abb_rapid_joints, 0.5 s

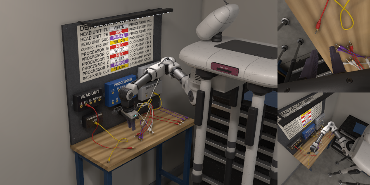R joints 27 100 -99 124 93 -89 17, 573 176 142, 2 -21 -98, 98 -18 5, 26. Torso joints 666. Camera -781 1483 1117, 65 -66 -38, -71 -71 0
MoveAbsJ [26.9,99.5,-99.5,124.3,93.1,-88.8,17.1], vmax, fine, tool0;
g_MoveTo 25.6;
Set_torso [666.2];

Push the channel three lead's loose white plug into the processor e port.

MoveAbsJ [32.1,106.4,-110.3,120.9,86.8,-97.2,1.7], vmax, fine, tool0;
